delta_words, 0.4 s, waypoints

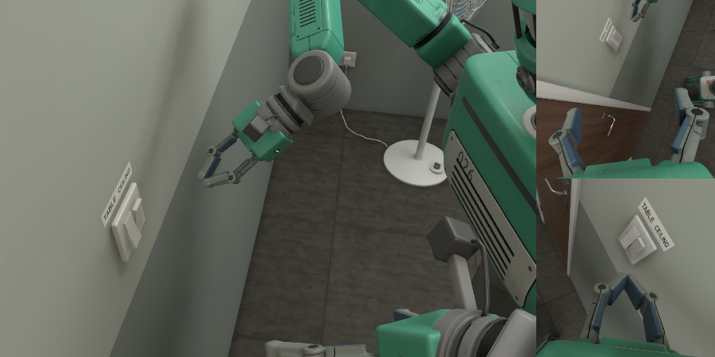R -89 584 580, -76 57 -32, -58 -36 73, 0. L 61 420 228, -53 68 51, 84 34 41, 116. Camera 1867, 0 71 70, 100 0 0

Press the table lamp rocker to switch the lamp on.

R left 46 down 54 near 64 tipnear 1 cw 10 open 1 L right 0 tipaway 0
